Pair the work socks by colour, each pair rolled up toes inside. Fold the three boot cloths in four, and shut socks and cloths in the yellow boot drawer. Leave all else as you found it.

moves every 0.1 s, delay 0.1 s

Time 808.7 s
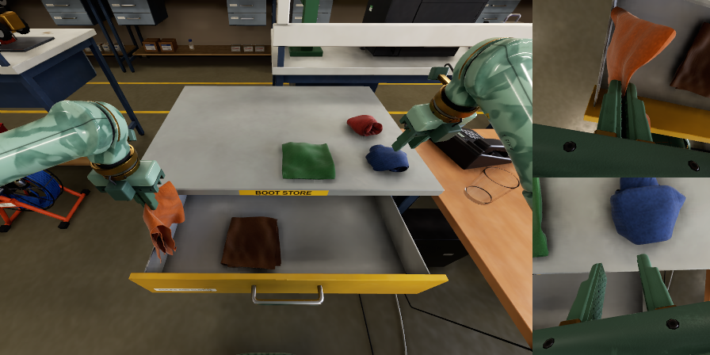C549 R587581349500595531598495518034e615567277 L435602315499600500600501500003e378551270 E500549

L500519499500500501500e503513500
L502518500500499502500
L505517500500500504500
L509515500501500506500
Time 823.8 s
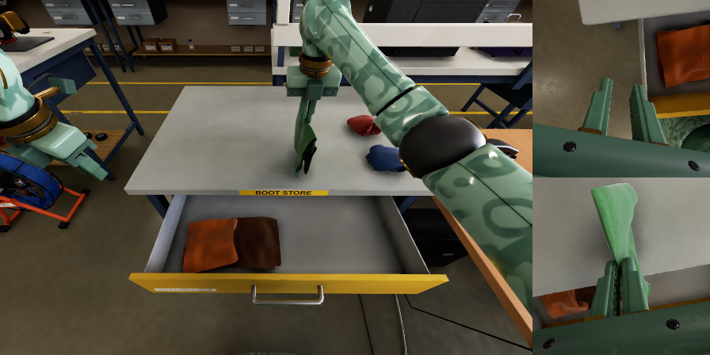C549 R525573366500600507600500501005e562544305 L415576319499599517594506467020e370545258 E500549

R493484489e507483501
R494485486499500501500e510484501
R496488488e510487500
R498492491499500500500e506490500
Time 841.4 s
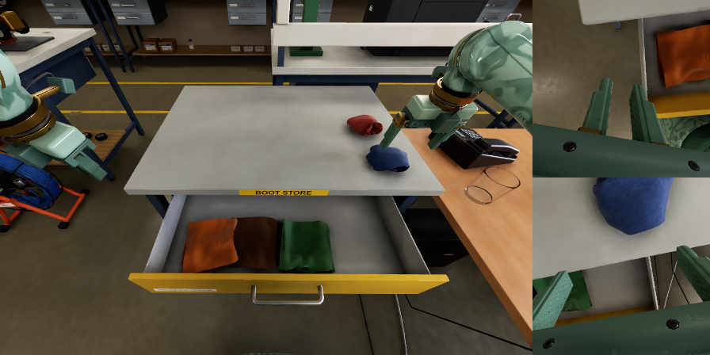C549 R590581350500599514600500500110e619551280 L415576319499599517594506467020e370545258 E500549

hold
R499499500
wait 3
R503504504499500500500
R505510509498501500500
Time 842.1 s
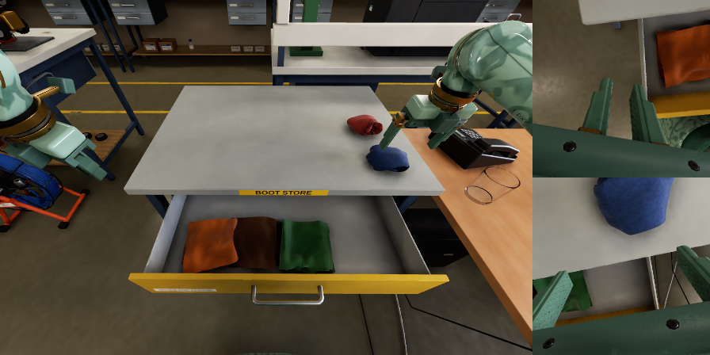C549 R590582350500599514600500500110e618551281 L415576319499599517594506467020e370545258 E500549

R507516514498501500500
R510520518498502500500
R511521519497502500500
R510520519497502500500
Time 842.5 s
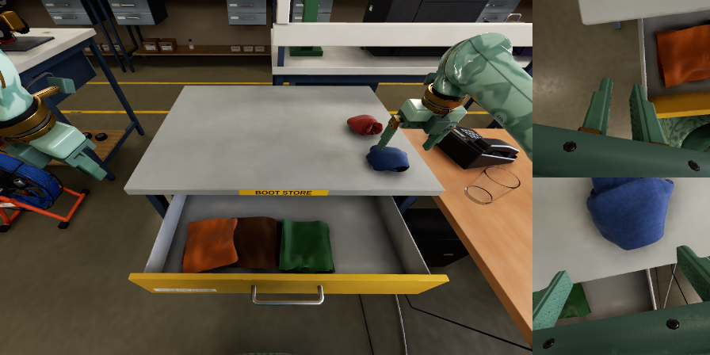C549 R593588356500599511600501498110e614553284 L415576319499599517594506467020e370545258 E500549

R508515515
R506510510500501500500
R503504505
hold
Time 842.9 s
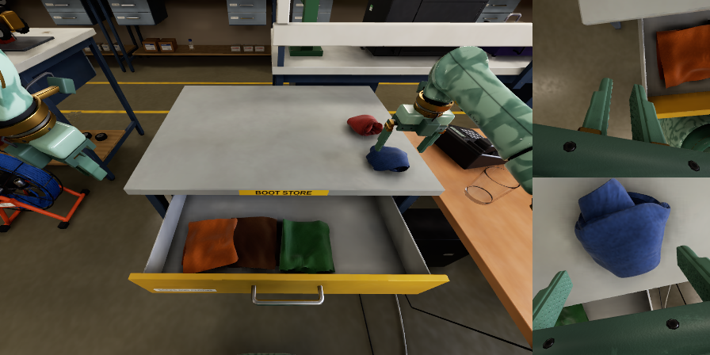C549 R596596362499600507600501496110e608555289 L415576319499599517594506467020e370545258 E500549

R500499500
hold
R500500500
R500504501500501500500
R500508502500502500500
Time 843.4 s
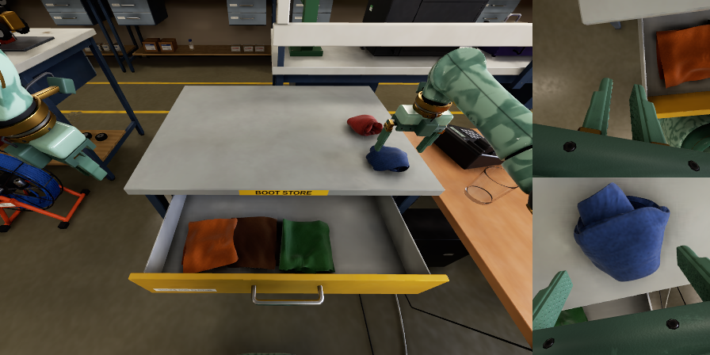C549 R596596363499600507600501496110e608555289 L415576319499599517594506467020e370545258 E500549

R501513502500503499500
R501516503500503499500
R500518503500503500500
R500518502
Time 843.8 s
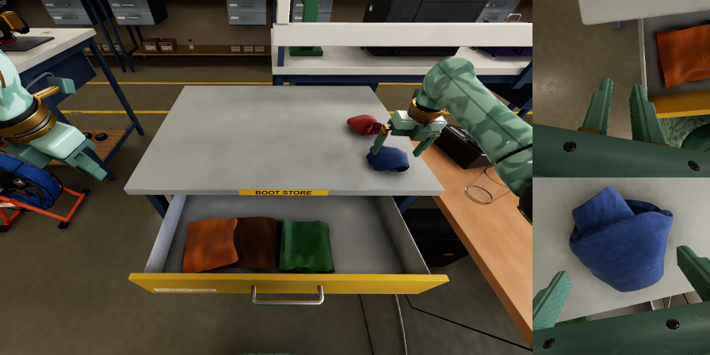C549 R597602364500600507600500492110e605558289 L415576319499599517594506467020e370545258 E500549

R500518501
R500517501
R500513501
R500509500
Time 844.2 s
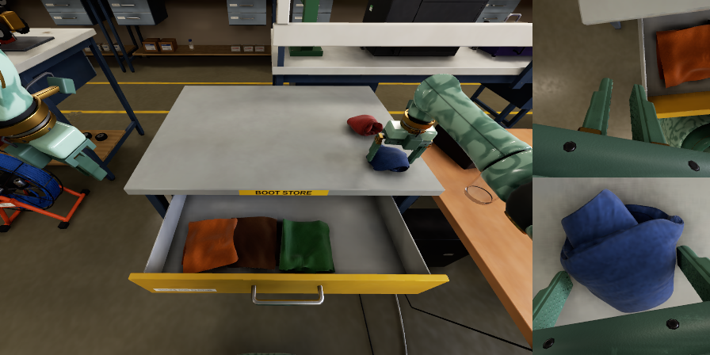C549 R597610365500600507600500491110e604561289 L415576319499599517594506467020e370545258 E500549

R500504499
hold
hold
hold
hold
